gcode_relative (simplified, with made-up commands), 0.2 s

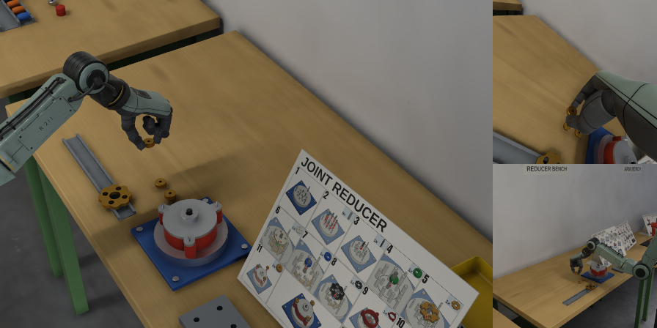R 450 449 928, 0 -1 -100, 76 65 -1, 8, tips 20 37 148, 21 76 150, 8 54 76, -13 52 67. Base. Camera 845 -795 1975, -11 75 -66, 99 14 0

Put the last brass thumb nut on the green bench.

G91 G1 X-3.6 Y7.0 Z-33.8 A0.0 B0.0 C0.0 S0.0
